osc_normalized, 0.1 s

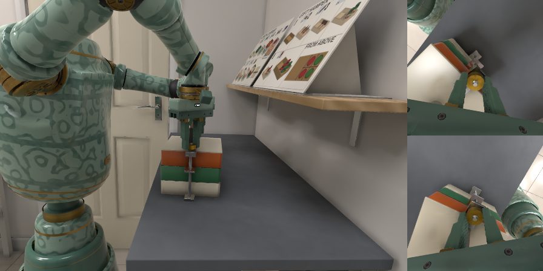R 424 -150 163, 1 1 -100, -82 -58 -1, 25. L 446 51 160, 0 -1 -100, 86 52 -1, 25. Base. Camera 415 -803 335, 6 97 -22, 100 -6 4

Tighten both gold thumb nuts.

[0.007, 0.018, 0.006, 0.015, -0.002, -0.002, 0.99, -0.010, -0.021, 0.012, -0.016, 0.008, -0.009, 0.99, 0.000, 0.000, 0.000]
